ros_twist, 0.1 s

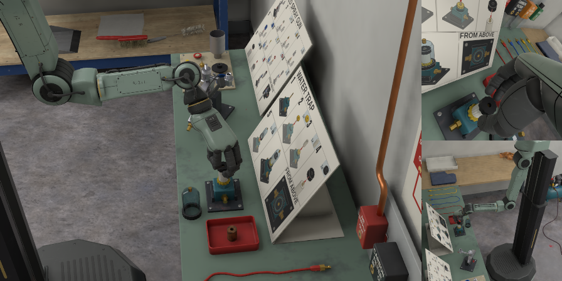R 536 -182 124, -1 0 -100, 36 -93 -1, 39, tips 20 27 149, 31 85 149, 8 85 150, -14 48 80. Camera 261 -1350 1226, 16 75 -65, 97 -23 -3

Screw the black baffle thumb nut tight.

twist: {linear: {x: 0.002, y: 0.000, z: -0.009}, angular: {x: 0.00, y: 0.00, z: 1.18}}
gripper: {position: 0.039}
thumb: {thumb_x: 0.000, thumb_y: 0.000, thumb_z: 0.000}
index: {index_x: 0.000, index_y: 0.000, index_z: 0.000}
middle: {middle_x: 0.000, middle_y: 0.000, middle_z: 0.000}
ring: {ring_x: 0.000, ring_y: 0.000, ring_z: 0.000}
